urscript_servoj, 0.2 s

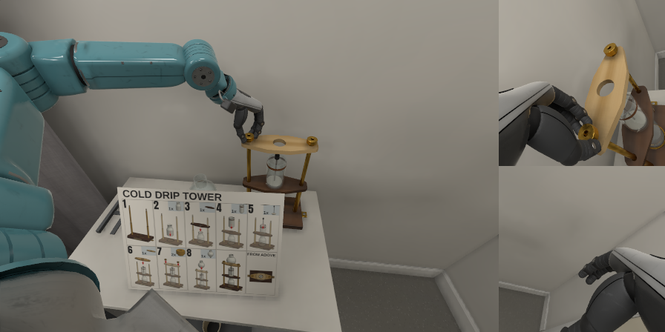R joints 103 60 -78 63 83 -70 3, 611 -490 397, 0 0 -100, 100 -1 0, 86, tips 15 -4 124, 24 97 126, 6 97 125. L joints 126 65 -118 108 83 -52 30, 533 304 339, 0 0 -100, -96 28 0, 19, tips 18 -30 124, 23 -65 126, 5 -63 125. Torso joints 310. Base. Head 33 42. Camera 138 45 653, 62 40 -67, 54 -84 0
servoj([1.8058, 1.0461, -1.3674, 1.0976, 1.4496, -1.2178, 0.0499]) # right
rq_move(28) # right
set_thumb([0.015, -0.004, 0.124]) # right
set_index([0.024, 0.097, 0.126]) # right
set_middle([0.006, 0.097, 0.125]) # right
servoj([2.2065, 1.1287, -2.0618, 1.8784, 1.4569, -0.9032, 0.5216]) # left
rq_move(203) # left
set_thumb([0.018, -0.030, 0.124]) # left
set_index([0.023, -0.065, 0.126]) # left
set_middle([0.005, -0.063, 0.125]) # left
set_torso([0.310])
set_base([0.000, 0.000, 0.0000])
set_head([0.5737, 0.7329])

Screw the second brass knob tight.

rq_move(26) # right
set_index([0.024, 0.098, 0.125]) # right
servoj([2.1807, 1.1379, -2.0359, 1.8336, 1.5737, -0.8758, 0.3015]) # left
rq_move(245) # left
set_thumb([0.016, -0.055, 0.114]) # left
set_index([0.022, -0.049, 0.120]) # left
set_middle([0.006, -0.052, 0.120]) # left
set_base([0.000, 0.000, -0.0001])
set_head([0.5717, 0.7329])
